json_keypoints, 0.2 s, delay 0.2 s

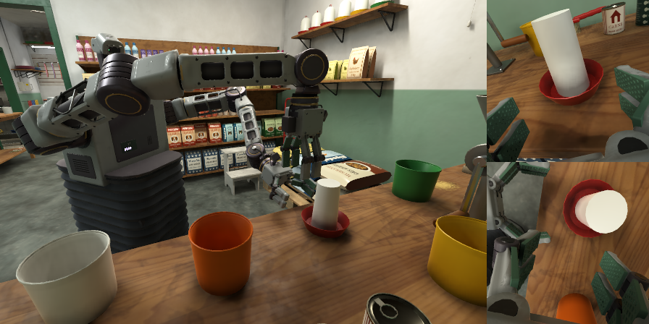R 746 -78 173, 0 0 -100, 66 -75 0, 78. L 746 -3 53, 79 -53 -31, -56 -83 0, 112. Camera 814 -614 369, -36 87 -33, 93 38 -2
{"right": {"points": [745.9, -77.9, 293.3, 713.6, -41.4, 173.1, 778.7, -114.6, 173.4]}, "left": {"points": [651.9, 60.3, 90.2, 709.7, -58.1, 52.7, 783.2, 51.5, 52.4]}}

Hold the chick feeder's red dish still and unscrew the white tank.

{"right": {"points": [747.7, -74.8, 292.4, 717.2, -37.5, 172.1, 780.3, -112.4, 172.7]}, "left": {"points": [655.2, 56.2, 87.1, 713.1, -62.1, 49.5, 786.7, 47.5, 49.7]}}
